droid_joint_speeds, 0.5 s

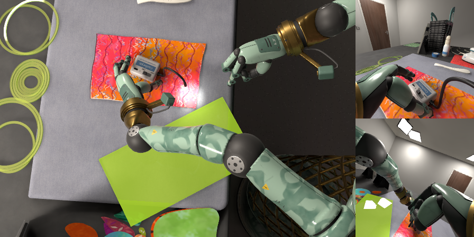R joints 105 21 73 97 -100 -9 47, 420 121 1066, -3 60 -80, 60 66 46, 0, tips 18 37 68, 14 41 105, 5 37 62. L joints 90 3 -43 49 -55 57 125, 586 213 920, 20 -69 -70, -97 -23 -4, 76, tips 13 4 104, 17 -87 105, 4 -83 106. Torso joints 717. Camera 332 351 1803, 14 -14 -98, -66 -75 2

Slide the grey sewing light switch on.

[0.00, 0.00, 0.00, 0.00, 0.00, 0.00, 0.00, 1.00, 0.000, 0.000, 0.000, 0.000, 0.000, 0.000, 0.000, 0.000, 0.000, 0.39, 0.08, -0.15, 0.36, -0.22, 0.32, 0.04, 0.08, 0.000, 0.000, 0.000, 0.000, 0.011, 0.001, 0.000, 0.000, 0.000, 0.000]
